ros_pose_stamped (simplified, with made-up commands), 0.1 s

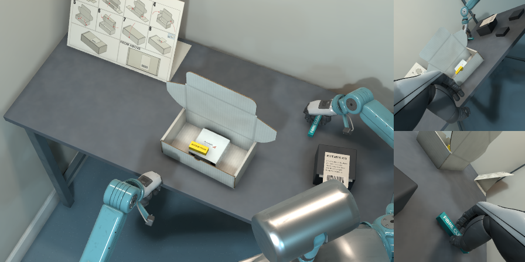R 617 -345 821, 10 -10 -99, 68 74 0, 13, tips 15 31 124, 21 60 125, 4 59 126. L 473 268 970, 6 6 -100, -64 77 0, 26, tips 15 -26 124, 21 -67 125, 4 -67 125. Base. Camera -235 359 2454, 50 -17 -85, -34 -94 -1
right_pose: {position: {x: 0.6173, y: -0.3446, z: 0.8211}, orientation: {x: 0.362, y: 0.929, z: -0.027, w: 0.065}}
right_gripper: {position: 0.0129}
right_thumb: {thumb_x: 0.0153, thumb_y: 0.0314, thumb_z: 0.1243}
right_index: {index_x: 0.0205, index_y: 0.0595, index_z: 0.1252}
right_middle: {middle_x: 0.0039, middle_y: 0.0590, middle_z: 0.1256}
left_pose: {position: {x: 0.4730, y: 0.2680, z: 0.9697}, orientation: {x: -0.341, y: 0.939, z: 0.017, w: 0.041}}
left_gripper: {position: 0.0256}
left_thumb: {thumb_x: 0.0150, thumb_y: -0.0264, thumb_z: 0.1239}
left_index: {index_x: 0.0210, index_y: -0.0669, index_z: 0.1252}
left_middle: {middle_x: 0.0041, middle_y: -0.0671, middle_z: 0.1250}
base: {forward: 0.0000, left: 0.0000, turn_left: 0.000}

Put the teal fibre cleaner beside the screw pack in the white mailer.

right_pose: {position: {x: 0.6138, y: -0.3399, z: 0.8631}, orientation: {x: 0.363, y: 0.929, z: -0.026, w: 0.066}}
right_gripper: {position: 0.0000}
right_thumb: {thumb_x: 0.0164, thumb_y: 0.0460, thumb_z: 0.1199}
right_index: {index_x: 0.0202, index_y: 0.0517, index_z: 0.1225}
right_middle: {middle_x: 0.0042, middle_y: 0.0539, middle_z: 0.1238}
left_pose: {position: {x: 0.4728, y: 0.2680, z: 0.9700}, orientation: {x: -0.341, y: 0.939, z: 0.017, w: 0.041}}
left_gripper: {position: 0.0261}
left_thumb: {thumb_x: 0.0146, thumb_y: -0.0260, thumb_z: 0.1238}
left_index: {index_x: 0.0209, index_y: -0.0669, index_z: 0.1251}
left_middle: {middle_x: 0.0042, middle_y: -0.0672, middle_z: 0.1250}
base: {forward: 0.0000, left: 0.0001, turn_left: 0.000}
